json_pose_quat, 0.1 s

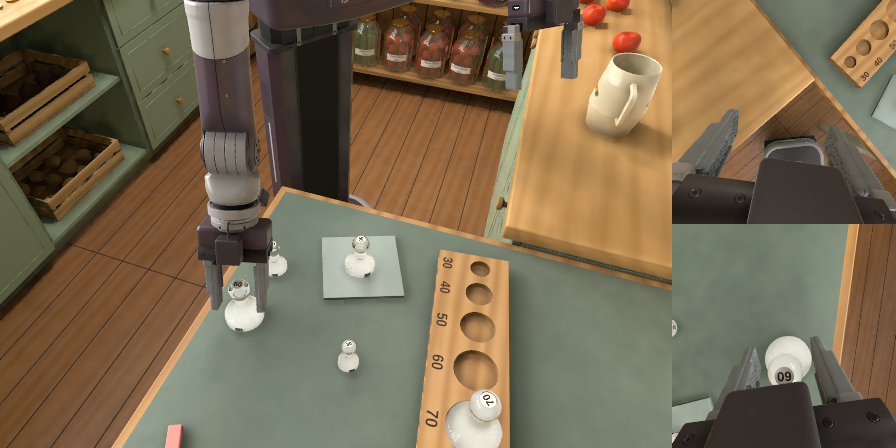R 421 -470 55, 33 -26 -91, -61 -79 0, 55. L 438 88 247, 41 -11 -91, -26 -97 0, 94. Camera 844 -586 657, -57 39 -73, 56 83 0
{"right": {"position": [0.421, -0.470, 0.055], "rotation": [0.068, 0.924, -0.317, 0.203], "gripper": 0.055}, "left": {"position": [0.438, 0.088, 0.247], "rotation": [0.027, 0.968, -0.127, 0.213], "gripper": 0.094}}

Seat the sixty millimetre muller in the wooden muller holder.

{"right": {"position": [0.421, -0.470, 0.054], "rotation": [0.072, 0.924, -0.316, 0.202], "gripper": 0.015}, "left": {"position": [0.439, 0.088, 0.247]}}
